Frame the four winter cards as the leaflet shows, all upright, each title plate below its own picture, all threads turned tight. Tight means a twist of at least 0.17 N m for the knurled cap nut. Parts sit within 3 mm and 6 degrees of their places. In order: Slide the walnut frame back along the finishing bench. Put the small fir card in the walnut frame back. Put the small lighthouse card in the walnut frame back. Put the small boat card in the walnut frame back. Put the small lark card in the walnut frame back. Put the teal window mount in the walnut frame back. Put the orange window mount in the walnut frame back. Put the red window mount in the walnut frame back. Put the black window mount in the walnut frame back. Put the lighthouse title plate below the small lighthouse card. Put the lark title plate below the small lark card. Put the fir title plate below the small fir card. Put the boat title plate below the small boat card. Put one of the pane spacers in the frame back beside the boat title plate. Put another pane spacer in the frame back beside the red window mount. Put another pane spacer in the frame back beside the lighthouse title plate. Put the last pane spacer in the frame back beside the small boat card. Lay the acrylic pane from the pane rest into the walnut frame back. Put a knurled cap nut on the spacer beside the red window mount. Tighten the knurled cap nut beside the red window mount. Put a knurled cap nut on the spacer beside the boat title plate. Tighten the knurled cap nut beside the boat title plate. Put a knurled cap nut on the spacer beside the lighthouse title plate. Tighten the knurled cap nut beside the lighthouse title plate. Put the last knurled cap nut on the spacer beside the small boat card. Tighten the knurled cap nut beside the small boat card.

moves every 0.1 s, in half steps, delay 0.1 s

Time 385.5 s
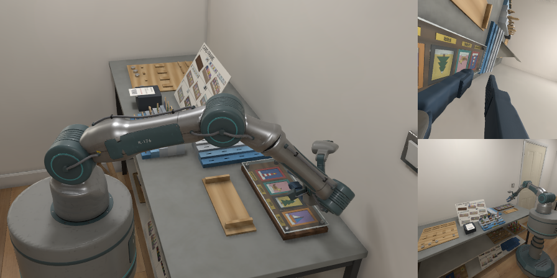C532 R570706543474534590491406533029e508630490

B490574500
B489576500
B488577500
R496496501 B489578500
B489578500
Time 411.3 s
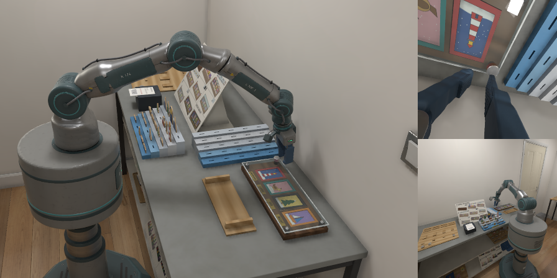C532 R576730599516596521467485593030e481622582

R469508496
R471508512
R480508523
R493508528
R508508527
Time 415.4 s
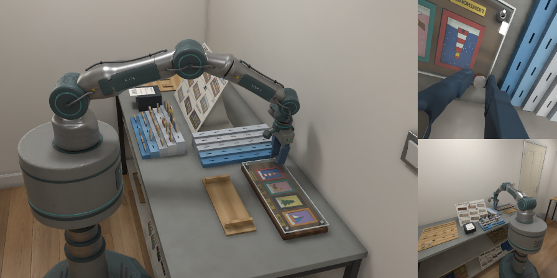C532 R568734603495599513468486594030e484630587

hold
R493498498500460500500
R488498494500420500500
R487498492501398502500
R487496490501396502500
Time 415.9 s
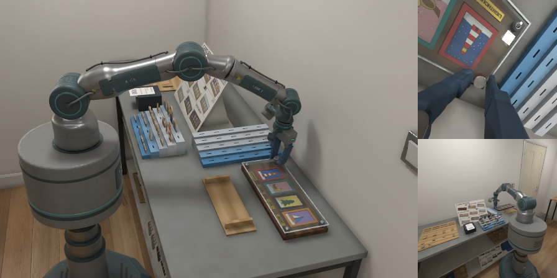C532 R567734602491599511438486577030e485632587

R489498488500396500500
R492496486500398500500
R495496486500398500500
R496498485500398500500
R500502487500398500500
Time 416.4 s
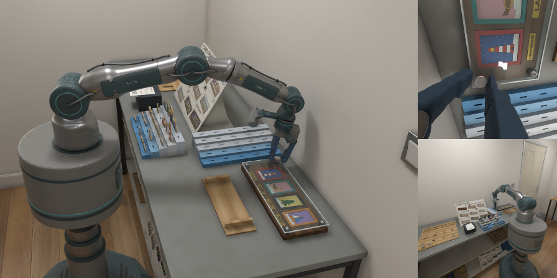C532 R566734599485599500401485498030e486637589

R504502489500404500470
R502502493498438501500
R500500497499474498500
hold
R497500500500508500500
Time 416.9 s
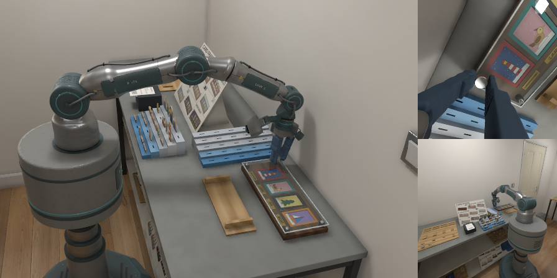C532 R567734597488599492417485446024e486637591

R494502505500546500500
R492502509500586500500
R494502512500610500500
R495502514500616500500
R498502514500616500500
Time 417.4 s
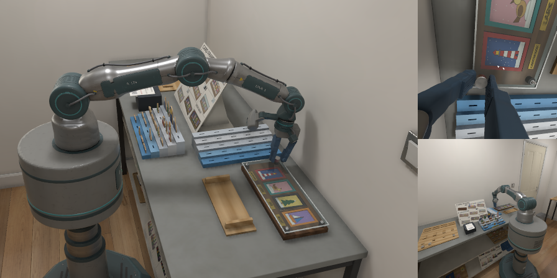C532 R566734599485599500401485500024e486638590

R501502514500616500500
R505502514500616500500
R508502511500616500500
R509502508499616498500
R509502506499608498500
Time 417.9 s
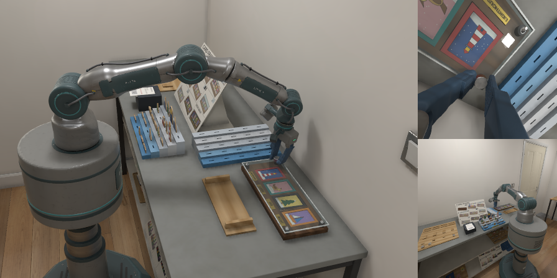C532 R568734602491599513446484583023e486635587

R507502502499572498500
hold
R500502500498508501500
hold
R498502501
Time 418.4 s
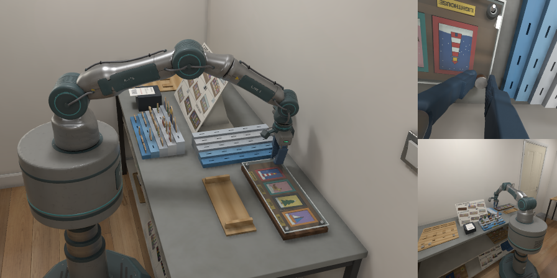C532 R569734602497599515484485598023e484630586

hold
R498502501499500498510
R498502501499500498506
hold
hold
R495502496500476500500
